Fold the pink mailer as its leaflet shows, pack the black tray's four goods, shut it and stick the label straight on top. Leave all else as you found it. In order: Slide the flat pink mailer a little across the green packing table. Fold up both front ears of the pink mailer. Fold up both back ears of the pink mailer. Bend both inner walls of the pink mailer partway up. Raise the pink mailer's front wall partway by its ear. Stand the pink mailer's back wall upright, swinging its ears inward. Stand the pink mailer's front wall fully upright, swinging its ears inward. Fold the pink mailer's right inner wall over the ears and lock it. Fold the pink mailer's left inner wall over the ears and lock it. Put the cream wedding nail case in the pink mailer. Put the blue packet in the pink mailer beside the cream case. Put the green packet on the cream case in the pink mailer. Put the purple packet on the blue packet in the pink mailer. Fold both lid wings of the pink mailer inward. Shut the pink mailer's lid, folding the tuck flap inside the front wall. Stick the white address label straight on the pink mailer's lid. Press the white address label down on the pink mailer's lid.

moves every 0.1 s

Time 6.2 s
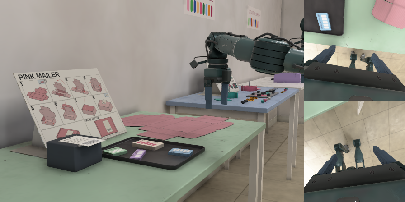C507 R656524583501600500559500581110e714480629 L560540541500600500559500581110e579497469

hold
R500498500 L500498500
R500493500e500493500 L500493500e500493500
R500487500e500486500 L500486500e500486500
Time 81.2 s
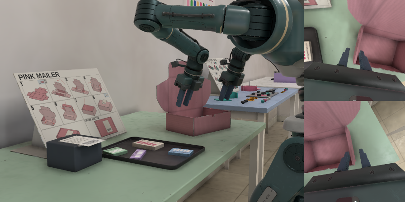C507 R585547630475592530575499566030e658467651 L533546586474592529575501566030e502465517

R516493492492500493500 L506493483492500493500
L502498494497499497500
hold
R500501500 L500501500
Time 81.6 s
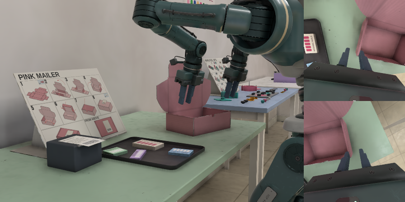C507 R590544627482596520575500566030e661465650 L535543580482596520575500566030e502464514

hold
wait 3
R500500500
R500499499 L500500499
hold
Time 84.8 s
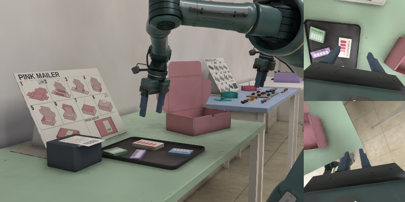C507 R628535643485598514571501571030e710469635 L502550547483598513560500580082e513468472

L492528468499492500500
L494528480
L496523486500498500500
L498513492e500503499
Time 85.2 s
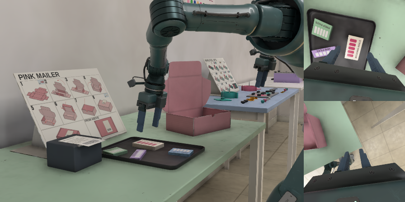C507 R629535643485598514571500571030e711469634 L500560539483598511556500583082e514472466

Le500498501
L500500501
hold
hold
hold
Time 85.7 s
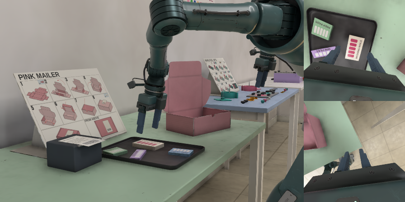C507 R629535643485598514571500571030e711468634 L500561539483598512556500583082e514472466

hold
hold
hold
R500499500 L500499501
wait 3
L500507501500500500495
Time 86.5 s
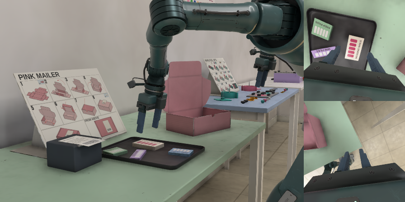C507 R629535643485598514571500570030e711468634 L500560539483598512556500583082e514472466

L501514501
L501519502
L501519501500500500495e499512506
L501520501e499514506
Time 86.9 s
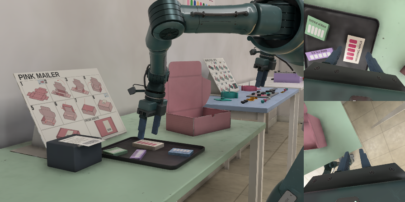C507 R629535643485598514571500570030e711469634 L500567539483598511556500583072e514475469

L500519500500500500495
L500517500
L500514500500500500495
L500508500
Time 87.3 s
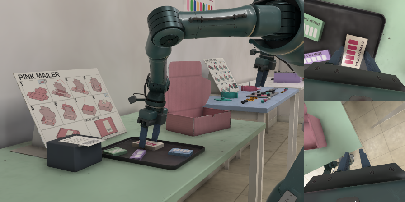C507 R629534643485598514571500570030e711469634 L500574540483598511556500583062e513479471

L500502500500500500495
hold
L500500500500500500495
hold
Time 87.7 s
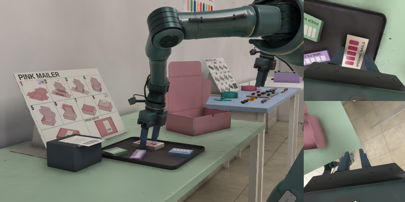C507 R629535643485598514571500570030e711469634 L500575540483598511556500583057e513479471

L500500500500500500495
hold
L500500500500500500505
L500498500
L500485500
L500470501
L501454507500501500500
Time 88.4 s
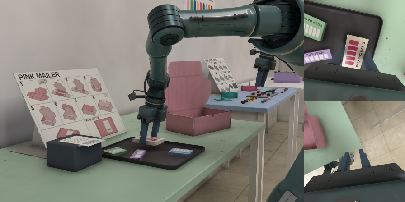C507 R629535643485598514571500570030e711469634 L500569540483598511556500583056e514477469

L504445515500503500500
L508448531500507500500e497480513
L513461545500512500500e493483534
L518479557499514500500e492488551
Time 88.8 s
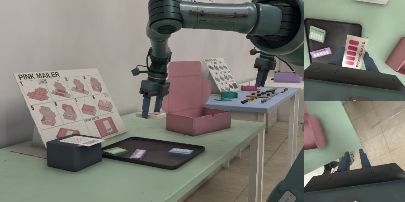C507 R629534643485598515571500570030e711468634 L503549551484598513564500577056e513470474

R500501501 L524494561500513500500
L532502559500509500500
L540503554501505500500
L546504549e507501555
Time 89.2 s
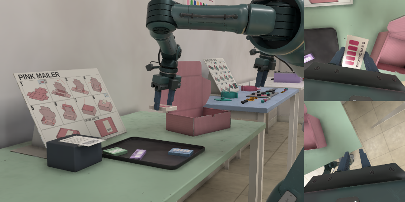C507 R629535643485598514571500570030e711469634 L514547573486598514573500568056e512470497

L549503548501502500500e512502558
L549503547e516504556
L549504547e521506556
L548504547e525506553
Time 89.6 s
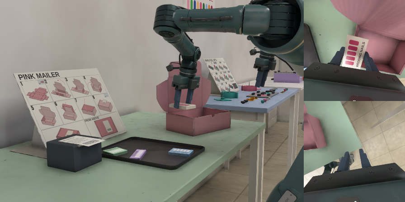C507 R629535643485598514571500570030e711468634 L537549595486598515574500567056e519471521

L548502547500501500500e530506552
L545502543
L540502538
L533502531501501500500
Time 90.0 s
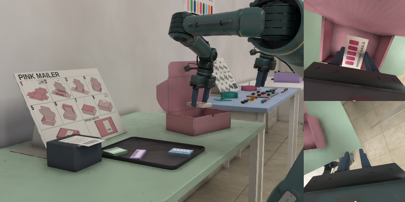C507 R629535643485598514571500570030e711469634 L554550611486598514575501566056e532474540

L525502524
L514501514
hold
hold
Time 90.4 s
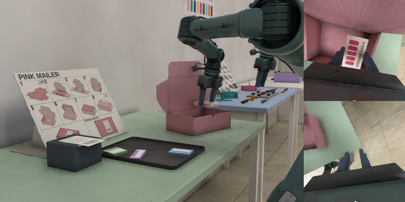C507 R629535643485598514571500570030e711469634 L563551619486598515575500566056e538476546

hold
hold
L500511499e502503502
L500524498e503509502
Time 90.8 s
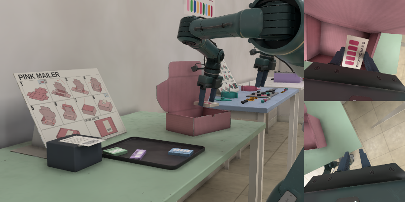C507 R629535643485598514571500570030e711469634 L562552619486598515575500566056e538477546

L500535498
L500539499
L500538500
L500532500500500500511
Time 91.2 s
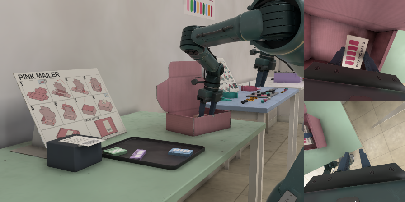C507 R629535643485598514571500570030e711469634 L562567619486598515575500566056e541485548

L500524500
L500517500
L500509500
hold
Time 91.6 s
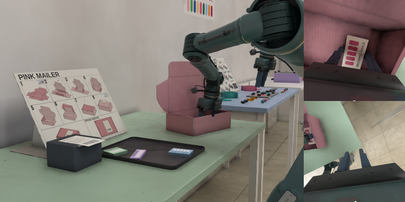C507 R629535643485598514571500570030e711469634 L562575619486598515575500566067e543490548

hold
hold
L500486500e496488499
L500469499500500500505e491478497
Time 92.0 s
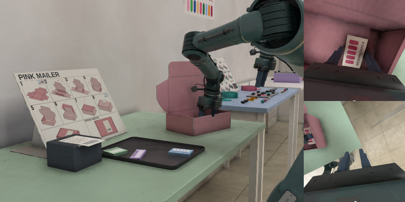C507 R629535643485598514571500570030e711469634 L562573619487598515575500566067e542489548

L497452498e487469495
L492446493e483466490
L478454480
L464468466500499500500
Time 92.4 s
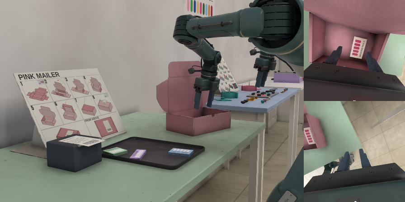C507 R629535643485598514571501570030e711469634 L556552613486598516575500566072e534476543

L455484457
L452493454500499500500e466487450
L452498453499498500500
L451498453
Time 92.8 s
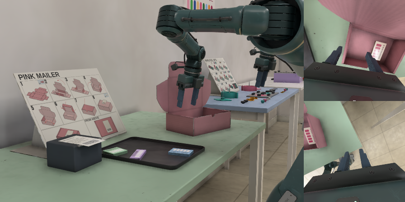C507 R629535643485598514571501570030e711469634 L539548597486598516574500567072e520470523

L452499453
L452498453500499500500e484495444
L454498451500498500500e489494445
L458498449499496500500
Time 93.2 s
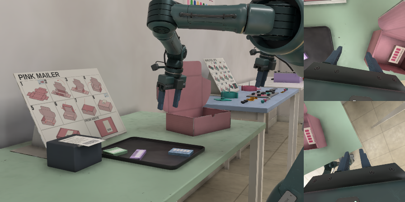C507 R629535643485598514571501570030e711469634 L517547574486598516573500569072e512469499

L473498443499494500500
L488498437499491500500
L505499435500488500500
L516501435500486500500e512501440
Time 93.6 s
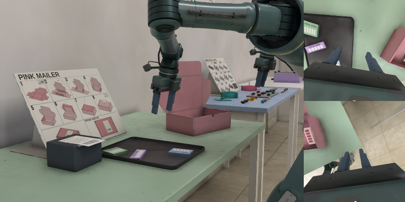C507 R629535643485598514571501570030e711469634 L513547548484598513562500578072e513469474

L524505437500483500500
R500500500 L526511442499481500500
L524520450499484500500
L520526459500489500500
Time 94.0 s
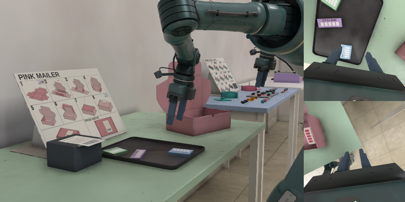C507 R629535643485598514571500570030e711468634 L523553526481598509542500591072e520473453

L515526470500493499500
L511523479
L506513489499499500500
hold
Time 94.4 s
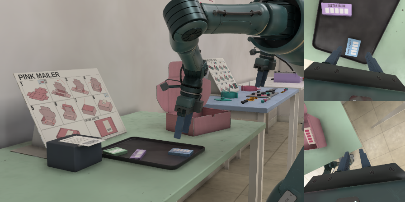C507 R629535643485598514571500570030e711468634 L527560518481598508538500592072e523476447

hold
L500500501
hold
hold
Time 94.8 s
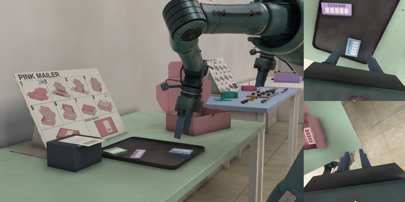C507 R629535643485598514571500570030e711468634 L527560518481598508538500592072e523476447

L500507499500499500495
L500514499
L500519499500499500494
L500519500500500500495
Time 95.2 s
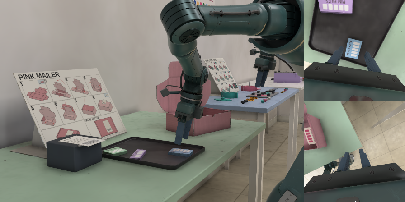C507 R629535643485598514571500570030e711468634 L527566518480598507537501593062e522477449

L501520499500500499495e498510506
L501519500500500499495e498510504
L500517500501500500495
L500513500501500501495
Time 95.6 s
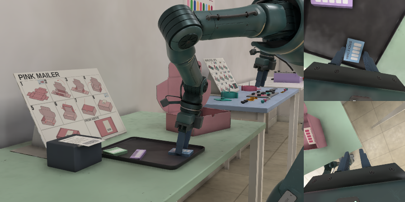C507 R629535643485598514571500570030e711468634 L527574517481598508537500593052e521481451

L500508500500500500495
L500503500500500500495
L500500500500500500495
hold
L500500500500500500495
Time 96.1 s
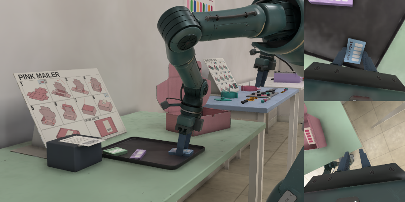C507 R629535643485598514571500570030e711468634 L527575517481598508537500593048e520481452

hold
L500500500500500500505
hold
L500498500
L500486500
L499470502
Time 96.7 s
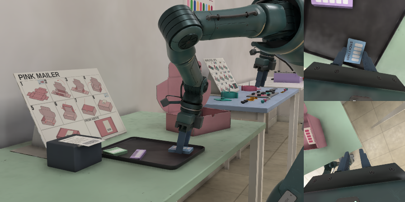C507 R629535643485598514571500570030e711468634 L527571517481598508537500593048e521481451

L495455509500501500500
L490449519500503500500
L483453533500508500500
L477463546499513500500
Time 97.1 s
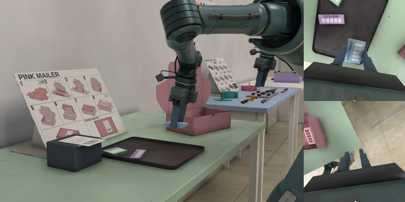C507 R629535643485598515571500570030e711468634 L522552527481598509544500590048e521476450

L474476556499517500500e478490545
L475488561500518500500e479491552
L477496564501517501500e484493557
L482500565501515501500
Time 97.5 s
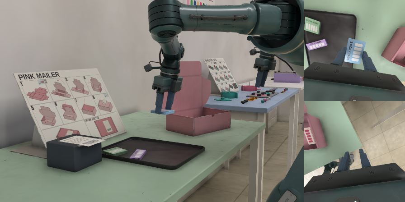C507 R629535643485598515571500570030e711468634 L513547553484598513565500576048e513473471

L495502565501512500500
L511503563500509500500
L528504557500506501500e502502559
L540505552e506502557
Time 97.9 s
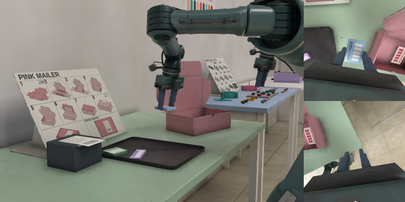C507 R629535643485598515571500570030e711469634 L517548575486598514573501569048e512474496

L546505549501502500500e511504555
L546505546501502500500e515506553
L543504542501502500500e518507550
L539504538e519505544
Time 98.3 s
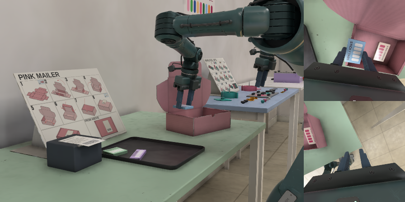C507 R629535643485598514571500570030e711468634 L538550597486598515575500566048e518476519

L531503531500501500500
L523502523500501500500
L513501513
hold
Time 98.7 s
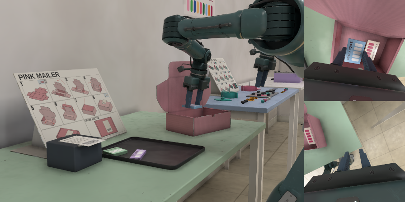C507 R629535643485598514571500570030e711469634 L546551605486598515575500566048e524477530

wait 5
L500500499
hold
hold
hold
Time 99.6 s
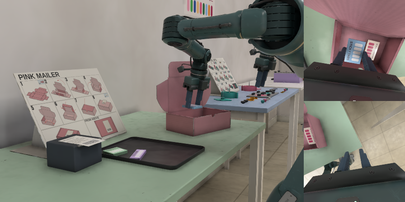C507 R629535643485598514571500570030e711469634 L546551604486598515575500566048e524477530

L500511500
L500524500
L501535499
L500538500
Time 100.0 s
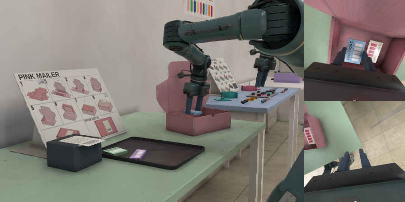C507 R629535643485598514571500570030e711469634 L546559604486598515575500566048e525482531

L501538500e506519503
L500532500501500500511e506515504
L500524500
L500517500
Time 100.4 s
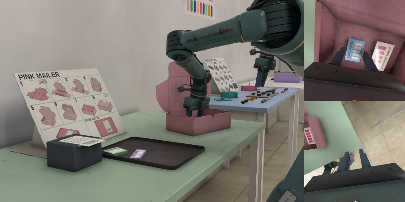C507 R629535643485598514571500570030e711469634 L546572604486598516575500566055e527489532

L500508500
L500503500
hold
hold
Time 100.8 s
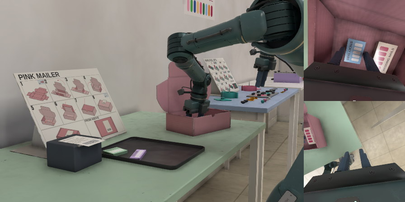C507 R629535643485598514571500570030e711469634 L546575604486598516575500566059e528491532

L500486500
L499471500
L497453498
L493447493499499500515e488468489
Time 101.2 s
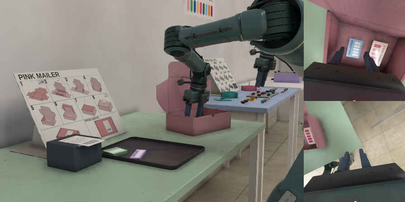C507 R629535643485598514571500570030e711469634 L546562604486598516575500566059e525485531

L480451481499497500500e482469475
L467465467500496500500e478476462
L458482457500495500500e477486451
L454492454500494500500e480491447
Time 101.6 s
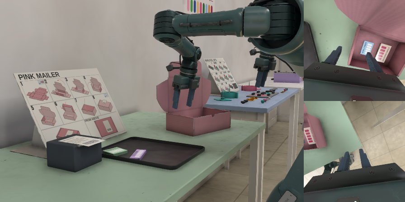C507 R629535643485598514571500570030e711469634 L531549590485598515571500570074e517475516

L454497454499494499500e484495448
L454498454499493499500e490496450
L455497452499490500500
L456497452500485501500
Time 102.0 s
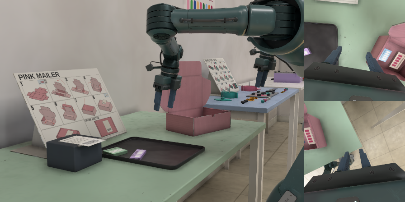C507 R629535643485598514571500570030e711469634 L512547570484598513562500579074e512473495

L461498454500479500500
L465499456500475500500
L471499461499473500500e503498473
L475499466499473500500e503497478
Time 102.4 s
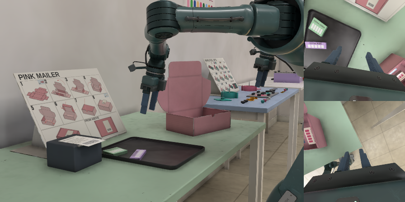C507 R629534643485598514571500570030e711469634 L498547553480598506530500595074e512473478

L478500469500473500500e503498482
L480501471500473500500
L481502473500473500500
L482503474499473500500
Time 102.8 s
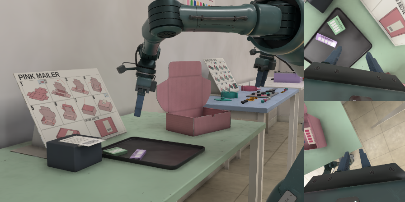C507 R629535643485598514571500570030e711469634 L490547541480598498491500600074e513473471

L484504477499473500500
L485504478500473501500
L485507478500473501500
L484510476500473500500
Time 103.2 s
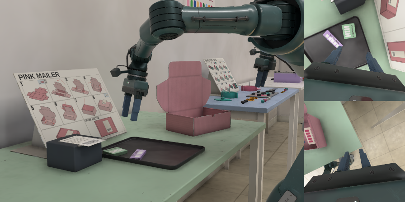C507 R629535643485598514571500570030e711469634 L484550532482598490454500589074e514474468

L482517474500475500500e501504496
L481523472500478500500e502504494
L483524475500484500500
L487520480500489500500
